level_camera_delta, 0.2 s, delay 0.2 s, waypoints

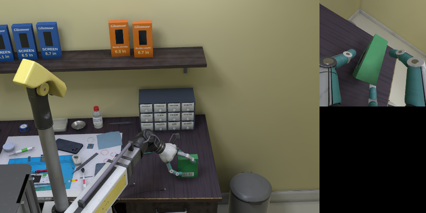R 94 1318 1480, 75 66 3, 4 0 -100, 88, tips 0 -53 147, 44 26 146, -45 26 147. Camera 1407, -1 56 83, 100 2 0

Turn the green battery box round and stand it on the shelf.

R500526500500500498500t500500500i501501500m500501500
